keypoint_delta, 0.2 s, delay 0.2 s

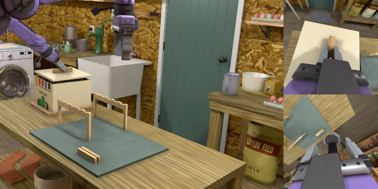R -55 162 1081, 0 100 0, 30 0 -96, 94. L -423 375 1855, 54 70 47, 64 2 -77, 23. Base. Camera 1464, 1 26 96, 100 -5 0

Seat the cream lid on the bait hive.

R500500499500500500500500500 L499511495486498520515498485 B500500500
